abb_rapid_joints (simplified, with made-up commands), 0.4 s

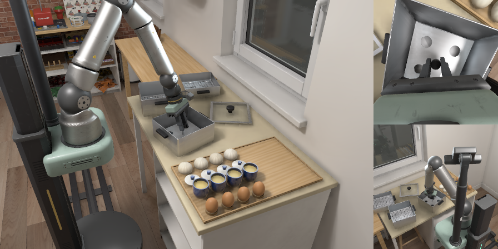R joints -29 33 -21 130 -22 12 85, 458 17 66, 19 -23 -95, -78 -62 0, 23. Torso joints 493. Base. Camera 52 -1066 837, 30 78 -55, 93 -37 -1
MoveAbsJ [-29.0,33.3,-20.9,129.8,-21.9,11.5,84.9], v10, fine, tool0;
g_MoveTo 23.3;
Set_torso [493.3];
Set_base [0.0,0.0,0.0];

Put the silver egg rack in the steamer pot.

MoveAbsJ [-28.8,33.4,-20.8,129.7,-21.8,11.5,84.8], v10, fine, tool0;
g_MoveTo 59.3;
